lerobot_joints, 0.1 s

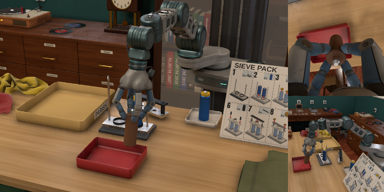R joints 21 -27 50 52 3 68 -41, 773 -11 162, 19 0 -98, 71 70 13, 36, tips 0 -28 155, 28 0 156, 0 28 156, -27 0 156. Torso joints 588. Base. Camera 1859 668 777, -79 -46 -39, -51 86 1
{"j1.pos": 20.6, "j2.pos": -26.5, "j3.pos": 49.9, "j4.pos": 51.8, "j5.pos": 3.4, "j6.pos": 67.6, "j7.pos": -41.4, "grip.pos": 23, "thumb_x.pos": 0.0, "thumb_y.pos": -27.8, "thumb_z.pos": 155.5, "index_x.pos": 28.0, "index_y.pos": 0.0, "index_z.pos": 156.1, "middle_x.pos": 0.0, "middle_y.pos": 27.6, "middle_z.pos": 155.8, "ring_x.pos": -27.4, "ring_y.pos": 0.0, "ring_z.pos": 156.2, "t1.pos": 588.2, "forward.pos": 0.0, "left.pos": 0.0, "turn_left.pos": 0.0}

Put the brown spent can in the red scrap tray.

{"j1.pos": 22.0, "j2.pos": -28.6, "j3.pos": 50.3, "j4.pos": 55.0, "j5.pos": 4.0, "j6.pos": 60.9, "j7.pos": -41.2, "grip.pos": 13, "thumb_x.pos": 0.0, "thumb_y.pos": -1.6, "thumb_z.pos": 141.2, "index_x.pos": -12.9, "index_y.pos": 0.0, "index_z.pos": 129.3, "middle_x.pos": 0.0, "middle_y.pos": -12.3, "middle_z.pos": 130.0, "ring_x.pos": 13.0, "ring_y.pos": 0.0, "ring_z.pos": 129.5, "t1.pos": 588.2, "forward.pos": 0.0, "left.pos": 0.0, "turn_left.pos": 0.0}
